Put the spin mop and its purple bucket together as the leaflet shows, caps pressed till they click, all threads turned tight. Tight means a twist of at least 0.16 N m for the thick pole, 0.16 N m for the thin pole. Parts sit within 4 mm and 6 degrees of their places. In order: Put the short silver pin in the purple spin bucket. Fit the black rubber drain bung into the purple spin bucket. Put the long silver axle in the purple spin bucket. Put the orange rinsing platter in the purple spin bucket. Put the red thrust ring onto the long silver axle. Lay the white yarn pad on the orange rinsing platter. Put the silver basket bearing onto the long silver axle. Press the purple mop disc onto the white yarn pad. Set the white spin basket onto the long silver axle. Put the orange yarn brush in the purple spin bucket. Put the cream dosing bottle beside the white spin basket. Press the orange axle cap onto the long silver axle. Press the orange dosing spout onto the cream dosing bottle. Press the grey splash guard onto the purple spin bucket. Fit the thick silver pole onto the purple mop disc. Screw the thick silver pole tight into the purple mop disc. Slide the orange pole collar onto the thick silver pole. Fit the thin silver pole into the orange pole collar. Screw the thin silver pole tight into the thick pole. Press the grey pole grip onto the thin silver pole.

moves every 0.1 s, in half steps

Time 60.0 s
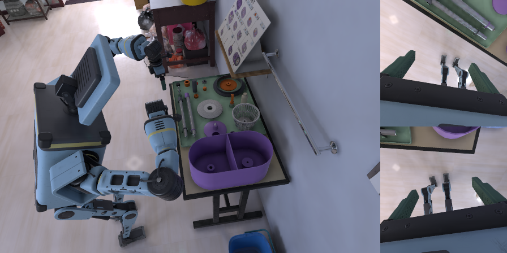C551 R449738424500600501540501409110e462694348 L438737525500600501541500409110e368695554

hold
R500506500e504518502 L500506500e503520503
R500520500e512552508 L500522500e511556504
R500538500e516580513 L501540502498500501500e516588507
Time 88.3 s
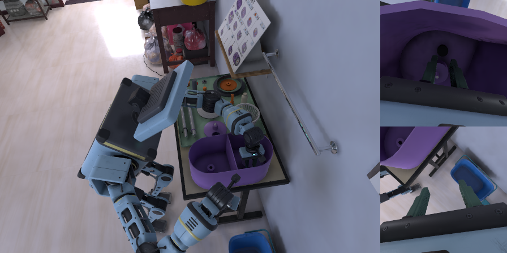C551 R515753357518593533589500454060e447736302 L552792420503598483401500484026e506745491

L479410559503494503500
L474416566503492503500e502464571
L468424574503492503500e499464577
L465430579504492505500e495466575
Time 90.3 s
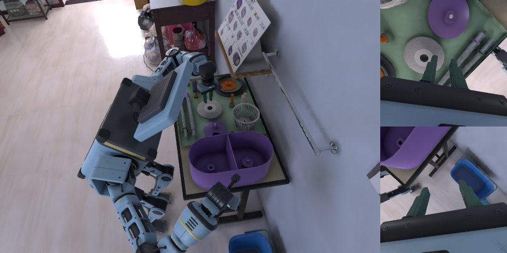C551 R515753357518593533589500454060e447736302 L502768516499600493413496451026e457734576

L445512593504490502500
L442512593504490502500
L440514590506490500500e378484519
L437516587504490499500
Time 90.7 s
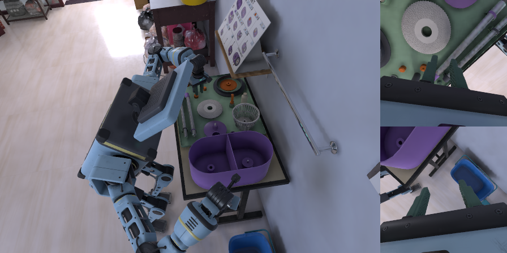C551 R515753357518593533589500454060e447736302 L489771536500600495417497445026e430730582

L433520585503490500500
L429522583504490502500
L429522581506490500500e387488478
L428524579506490500500e392496471
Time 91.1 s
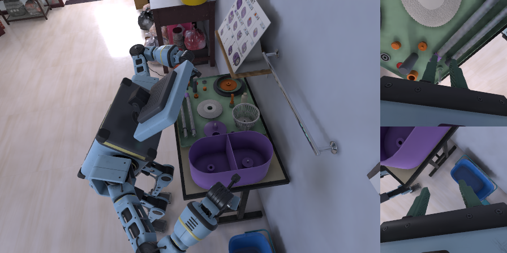C551 R515753357517593533589500454060e447736302 L473776554500600498421498439026e403727580

L427526577504492499500e398498463
L428526573504492499500e408496460
L436526564e424500462
L449526548e446502470
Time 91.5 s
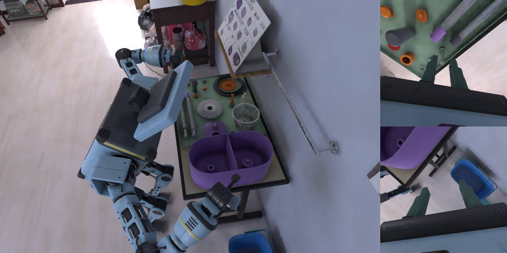C551 R515753357518593533589500454060e447736302 L459782569500600500424500435026e383727571

L472516529e473502483
hold
hold
hold
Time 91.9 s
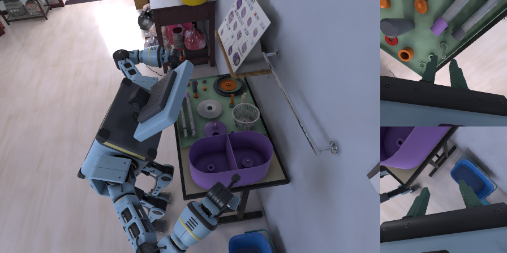C551 R515753357517593533589500454060e447736302 L456783571500600500424500435026e379727569

L500530500
L500558500
L500554500e505510503
L500536500e501510502
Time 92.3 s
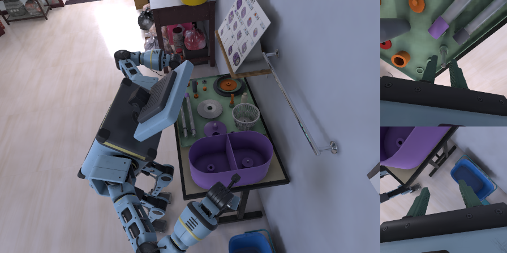C551 R515753357517593533589500454060e447736302 L457793571500600500424500435026e380728570

L500518500
hold
hold
L500500500501500502474
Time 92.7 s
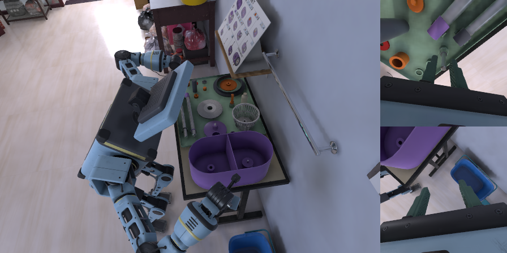C551 R515753357518593533589500454060e448736302 L457795571500600500424500435026e380728570

hold
hold
hold
hold
hold
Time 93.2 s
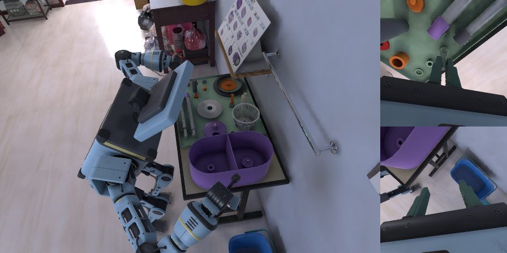C551 R515753357518593533589500454060e448736302 L457795571500600500424500435009e381728570

L500464497
L504428492497500500500e499492498
L517412473492502499500e511494507
L529414454487502500500e531496518
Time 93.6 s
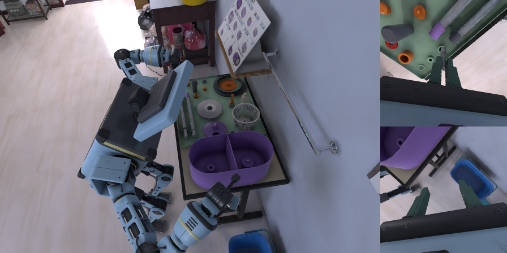C551 R515753357518593533589500454060e447736302 L459780567500600497423498436009e381727570

L538422437483504501500e548496525
L545432426483504501500e560498531
L548440418483502501500e571498532
L550446413483502501500e581502531
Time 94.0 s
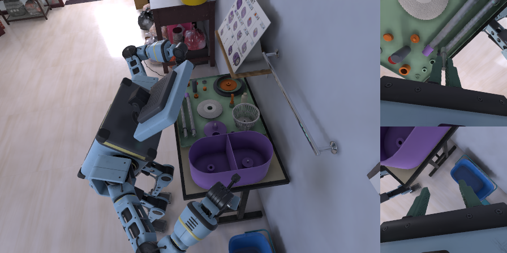C551 R515753357517593533589500454060e447736302 L468765551499599485422490438009e393726576

L550452411484502500500
L552456409487502500500
L549460406487502500500
L548462405489502499500
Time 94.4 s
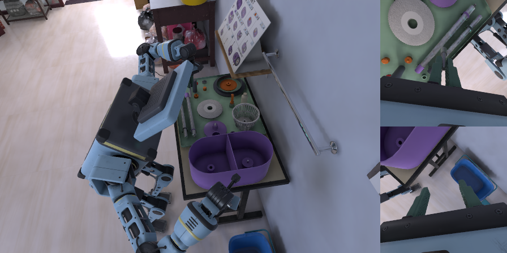C551 R515753357517593533589500454060e447736302 L479755531498597476421484441009e414726582

L544466403490502501500
L541472403492502499500
L536476399494500500500
L533478396494500500500
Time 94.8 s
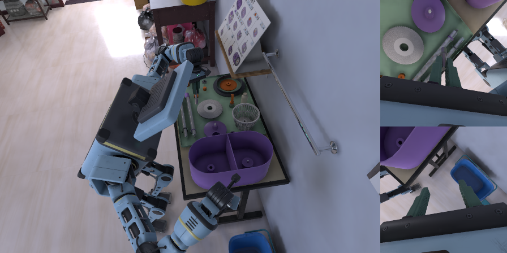C551 R515753357517593533589500454060e447736302 L488749510498596472421481442009e442730580

L527480396e631512457
L522480395e625500444
L519480395e619496434
L518482394500500500500e613490423
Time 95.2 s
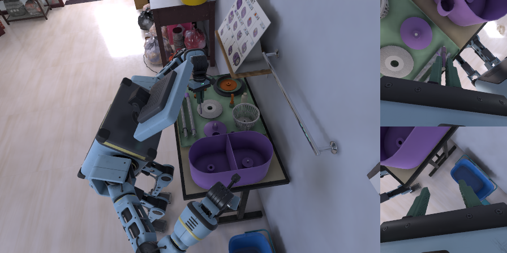C551 R515753357517593533589500454060e447736302 L493745487498596471420481442009e470731569

L519486395501500502500
L518492394503500500500
L518502394504498499500
L516512395507498499500
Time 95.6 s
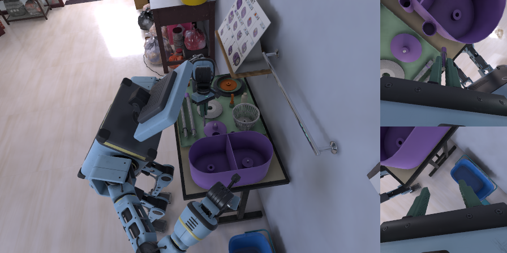C551 R515753357517593533589500454060e448736302 L496744463498597475421483441009e491728548

L515520396507498499500
L514526399507498499500
L514536402510498499500e540492401
L514548407513498500500
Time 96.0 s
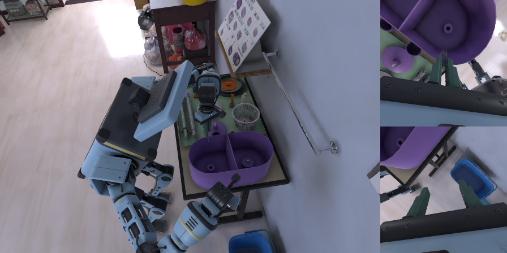C551 R515753357517593533589500454060e447736302 L499751441498598483422488439009e503726525

L513560416513498500500
L512574427514498498500
L510586444516496497500
L508594459516496500500
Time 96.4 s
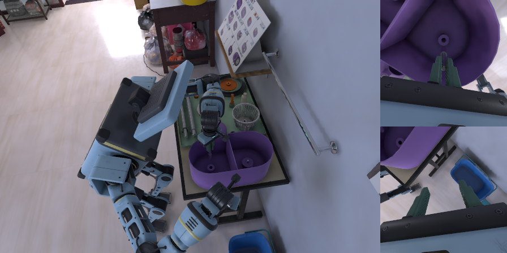C551 R515753357517593533589500454060e447736302 L502768427500600495423496436009e507730506

L506592476513498500500
L502578490507498499500e500530479
L500546497504498499500
hold
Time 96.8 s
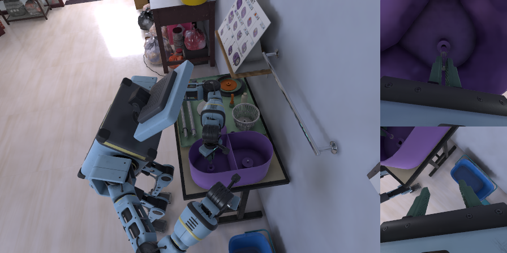C551 R515753357517593533589500454060e447736302 L502781424500600500424500435009e508736501

L500500500
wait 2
L500506500500500503500
L500512500501500504500
L501516502
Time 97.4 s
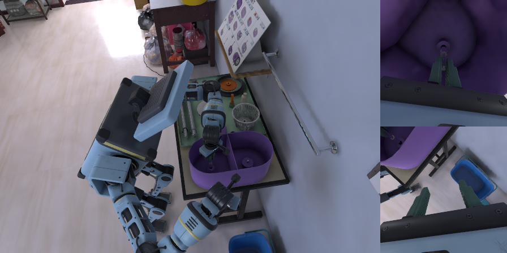C551 R515753357518593533589500454060e447736302 L502782424498600501424499435009e507737500

L500516500
L500514500
L500512500
hold
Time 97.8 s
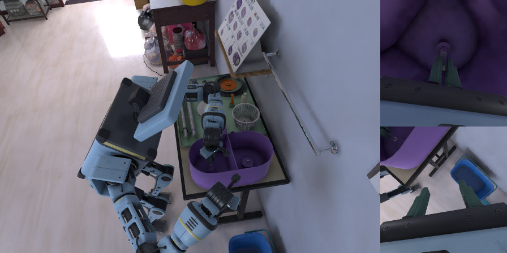C551 R515753357517593533589500454060e447736302 L503786424498600501424499435009e507739501

L500502500
hold
hold
L500518500
L500536500
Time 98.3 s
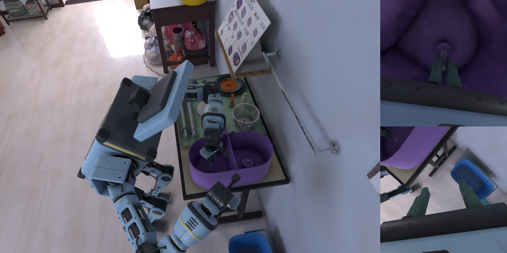C551 R515753357518593533589500454060e447736302 L503787424498600501424499435009e507740501

L500536500
L500524500
L498512501
hold
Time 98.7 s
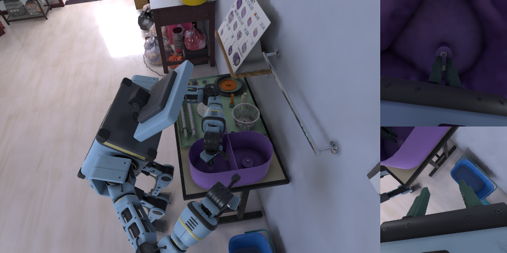C551 R515753357517593533589500454060e447736302 L503793424498600501424499435009e507744501

hold
L500500500501500502513
hold
hold
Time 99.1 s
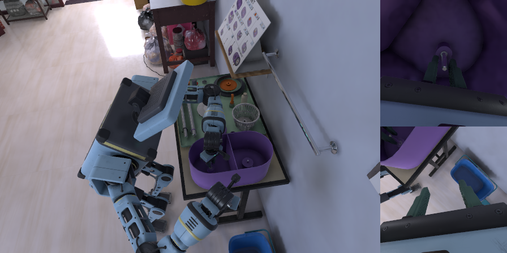C551 R515753357518593533589500454060e447736302 L503793424498600501424499435022e507744501

hold
L500482500
L500450500
L498422507496500498500e503454510
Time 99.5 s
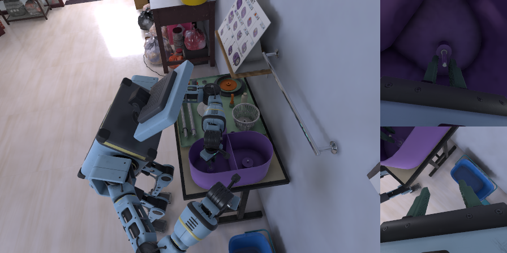C551 R515753357517593533589500454060e447736302 L503788424498600501424499435022e507741501

L496406517493500498500
L491406533492500496526
L487416550490502498500
L484430568490502498500
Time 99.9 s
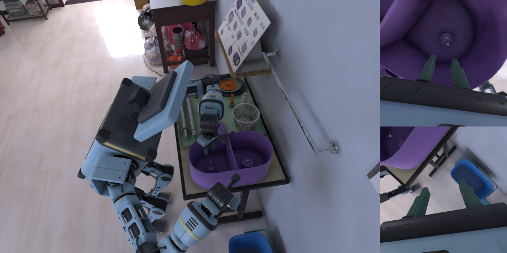C551 R515753357518593533589500454060e447736302 L501769431500600495424497435039e507731509

L483444582490500498500
L486460593493500498500
L492472599493500498500e464496606
L501484601493500498500e454502610
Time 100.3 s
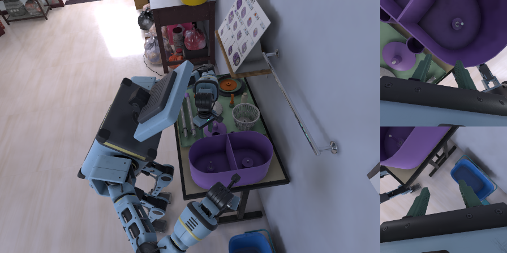C551 R515753357518593533589500454060e447736302 L497759450502599488424494436048e501729530

L508494603494500500500e444508610
L515502602494500500500
L521508603496500498500
L523518601497500500500
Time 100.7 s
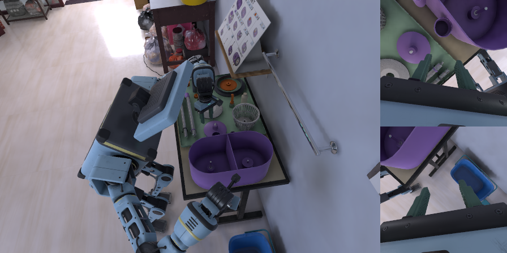C551 R515753357518593533589500454060e447736302 L500759473504598483423492436048e487732554

L523524598497500500500
L522528597499500498500
L519532597499500498500
L519536597
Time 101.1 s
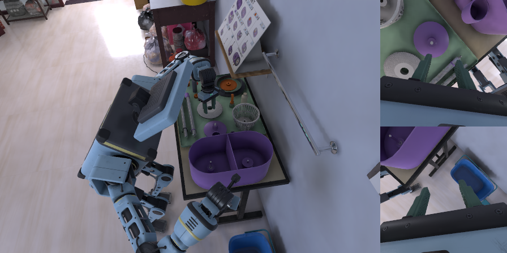C551 R515753357518593533589500454060e447736302 L505765494504598481423491437048e469736570

L516538596
L512540595
L509542594502500499500
L509544594
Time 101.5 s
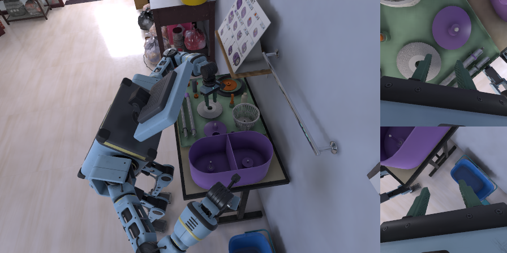C551 R515753357518593533589500454060e447736302 L508774515504598480423491437048e451735578

L509544594503500500500
L509544594
L510546596504500499500
L513544596506500500500
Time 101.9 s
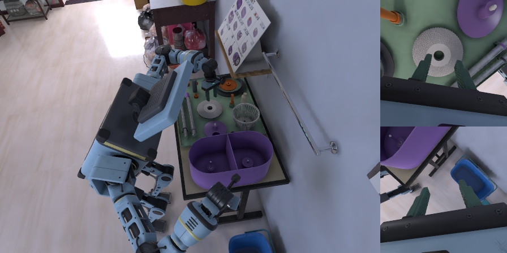C551 R515753357518593533589500454060e447736302 L510784536504598482423492437048e439732581

L516544596506498500500
L520542595506498500500
L525540594508500501500
L533536592508500501500
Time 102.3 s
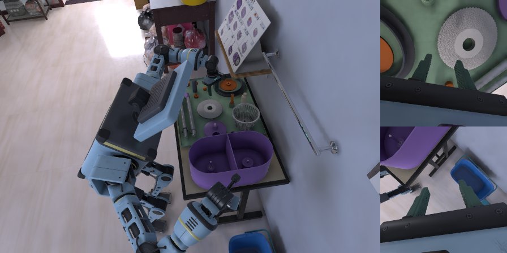C551 R515753357518593533589500454060e447736302 L514793557503599486423493436048e437731581

L542532590510500502500
L552528587510500502500
L560522583510500502500
L567518580510500502500e573528478
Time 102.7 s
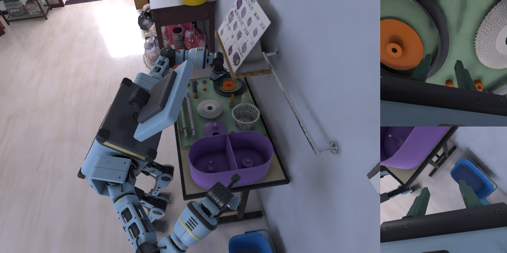C551 R515753357518593533589500454060e447736302 L525799577501600492423496436048e447737579

L576514575511500501500e585524468
L577510563511500501500
L567514548
L546510529506498500500
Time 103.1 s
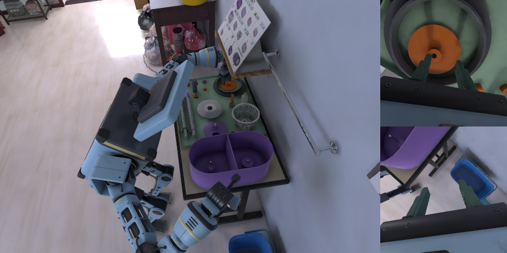C551 R515753357517593533589500454060e447736302 L540802591499600498423498436048e466742571

L522504510
L507498502502500499500
hold
hold
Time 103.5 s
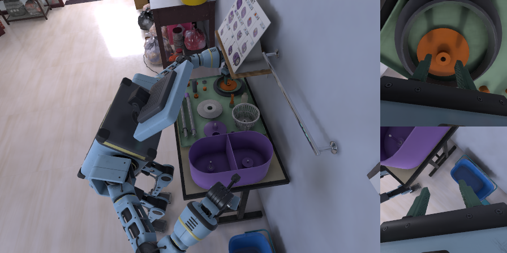C551 R515753357518593533589500454060e447736302 L542802593499600499424499436048e470743568

L500518500
L500532503502500499500
L500530503
L500518500
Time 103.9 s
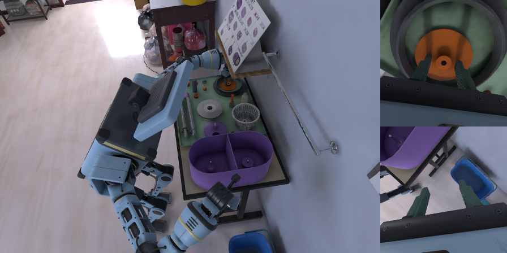C551 R515753357517593533589500454060e447736302 L542807593500600500423500436048e470744568

L500508500
hold
hold
L500500500500500500460
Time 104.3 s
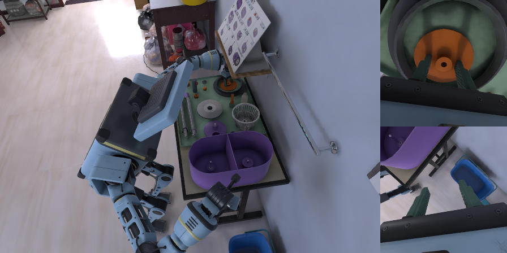C551 R515753357518593533589500454060e447736302 L542808593500600500424500436048e470745568

L500500500500500500460
L500500500500500500460
L500500500500500500467
hold
hold
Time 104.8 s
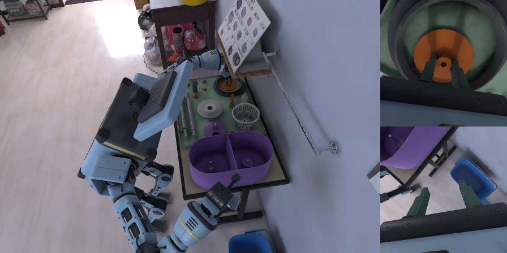C551 R515753357517593533589500454060e447736302 L542808593500600500424500436030e470745568

L499464498
L493434495
L469444482
L445476465
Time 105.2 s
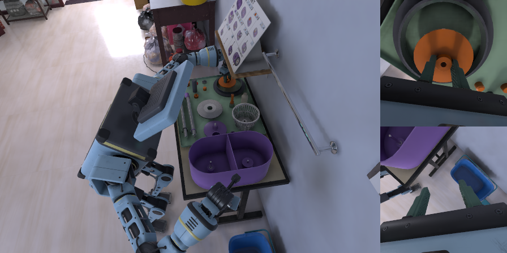C551 R515753357517593533589500454060e447736302 L538798590500600501424501436030e465741572

L429490456
L420492445
L413492434
L412490430
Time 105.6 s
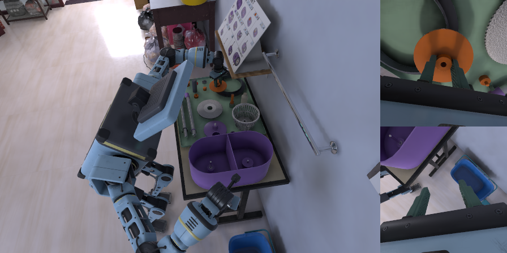C551 R515753357517593533589500454060e447736302 L520797578501600501424501436030e446735580

L417490426
L420488421e438476510
L426484416e445488507
L434480412e460488502
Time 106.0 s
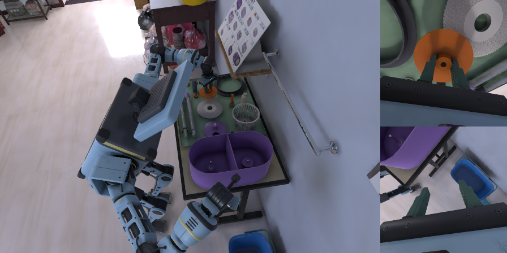C551 R515753357517593533589500454060e447736302 L504794561501600500424501435030e431730582

L444476409e477492501
L457472403
L476466400
L492462397
